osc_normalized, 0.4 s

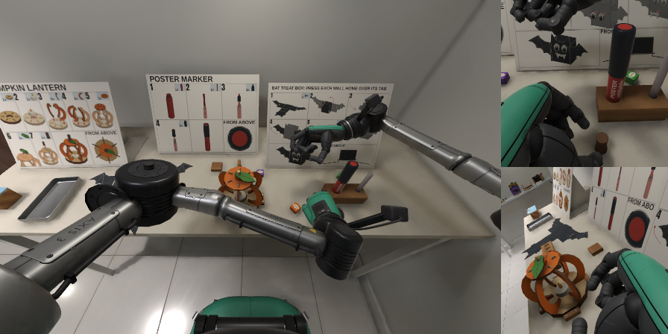R 488 -148 151, -65 55 -53, 65 76 0, 21, tips 17 22 107, 17 72 108, 6 44 75, -10 40 66, -21 39 60. L 363 -227 64, 19 -55 -82, -96 -26 -4, 18, tips 15 -24 125, 16 -70 126, 6 -43 74, -10 -40 66, -21 -39 60. Base. Head 0 40. Camera 142 0 487, 68 0 -74, 0 -100 0

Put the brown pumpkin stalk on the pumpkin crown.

[0.000, 0.000, 0.000, 0.000, 0.000, 0.000, 0.55, 0.000, 0.000, 0.000, 0.000, 0.000, 0.000, 0.000, 0.000, 0.000, 0.000, 0.000, 0.000, 0.000, 0.000, 0.000, 0.007, 0.004, -0.003, 0.000, 0.000, 0.015, 0.62, 0.000, 0.000, 0.000, 0.000, 0.000, 0.000, 0.000, 0.000, 0.000, 0.000, 0.000, 0.000, 0.000, 0.000, 0.000, 0.000, 0.000, 0.000, 0.000, 0.000]
